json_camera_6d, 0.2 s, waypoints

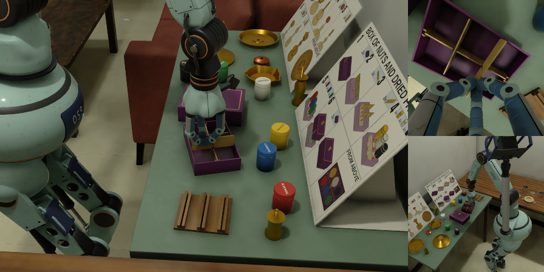R -1 7 1052, -1 78 62, 20 61 -76, 0, tips 0 -8 146, 5 4 146, -6 4 145. Base. Camera 1476, 0 -80 -60
{"arm": {"position": [-0.001, 0.007, 1.052], "rotation": [0.979, -0.118, 0.165, 0.202, 0.614, -0.763], "gripper": 0.000, "thumb": [0.000, -0.008, 0.146], "index": [0.005, 0.004, 0.146], "middle": [-0.006, 0.004, 0.145]}, "base": [0.000, 0.000, 0.000]}

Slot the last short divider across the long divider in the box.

{"arm": {"position": [0.000, 0.015, 1.058], "rotation": [0.979, -0.119, 0.164, 0.203, 0.613, -0.764], "gripper": 0.020, "thumb": [0.000, 0.013, 0.133], "index": [-0.018, -0.011, 0.127], "middle": [0.017, -0.010, 0.126]}, "base": [0.000, 0.000, 0.000]}
